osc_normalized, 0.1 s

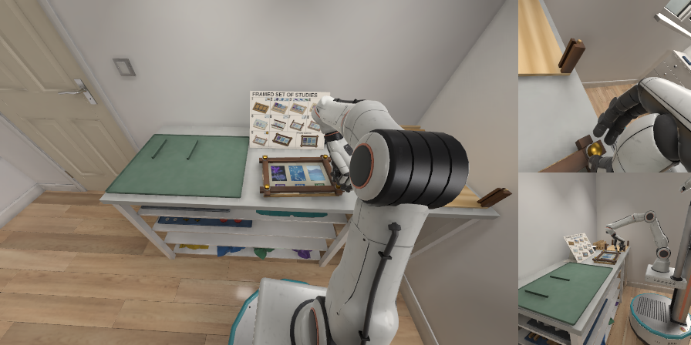R 536 -93 81, 0 -1 -100, -70 -71 1, 26, tips 21 43 176, 34 90 177, 9 90 178, -14 57 93, -30 56 84. Base. Camera 22 168 608, 70 10 -71, 15 -99 0

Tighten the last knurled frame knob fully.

[0.001, -0.004, 0.047, 0.000, 0.000, 0.079, 0.49, 0.000, -0.028, 0.000, 0.000, 0.028, 0.000, 0.000, 0.028, 0.000, 0.000, 0.000, 0.000, 0.000, 0.000, 0.000, 0.000, 0.000, 0.000]
